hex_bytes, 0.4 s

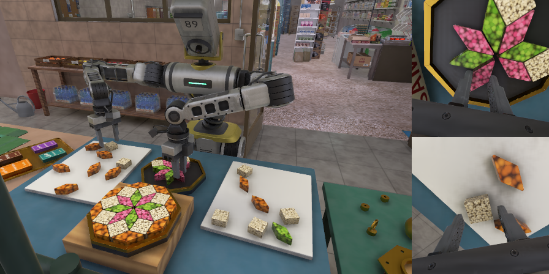R -393 471 911, 0 100 0, -68 0 -74, 55. L -85 473 695, 0 100 0, 51 0 86, 26. Base. Camera 518, 0 44 90, 100 0 0

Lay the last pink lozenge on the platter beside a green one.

8008018278008008007F8804804822800800800CA1800800800
